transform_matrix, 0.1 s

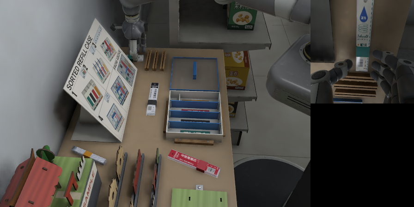R 811 63 39, 0 0 -100, 60 -80 0, 46, tips 0 -36 176, 30 33 179, 0 33 178, -30 33 179. Base. Camera -67 861 894, 49 -50 -71, -75 -66 -4
matrix: 0.798 0.602 -0.004 0.811 0.602 -0.798 0.001 0.063 -0.002 -0.003 -1.000 0.039; gripper: 0.046; thumb: 0.000 -0.036 0.176; index: 0.030 0.033 0.179; middle: 0.000 0.033 0.178; ring: -0.030 0.033 0.179
base: 0.000 0.000 0.000

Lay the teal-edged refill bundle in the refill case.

matrix: 0.799 0.602 -0.002 0.811 0.602 -0.799 0.001 0.063 -0.001 -0.002 -1.000 0.028; thumb: 0.000 -0.035 0.176; ring: -0.030 0.033 0.178
